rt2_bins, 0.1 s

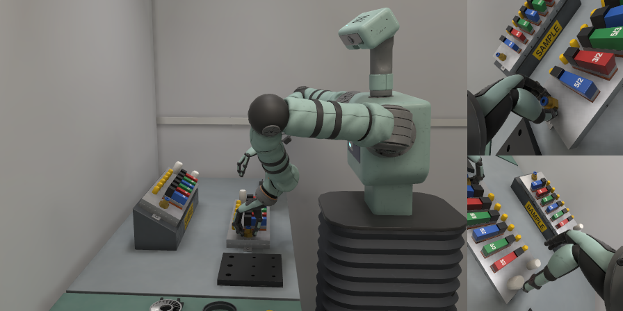R 377 -202 138, 0 0 -100, 97 26 0, 79, tips 12 -6 104, 17 85 105, 3 85 106. L 387 92 41, 0 0 -100, -98 20 0, 21, tips 13 -23 104, 18 -57 105, 3 -56 105. Base. Camera 344 1320 549, 7 -97 -22, -100 -7 0

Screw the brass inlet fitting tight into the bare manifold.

0 128 128 128 128 128 128 5 128 128 128 128 128 128 128 128 128 129 128 127 128 128 89 245 129 124 125 128 131 127 128 130 127 128 128 128
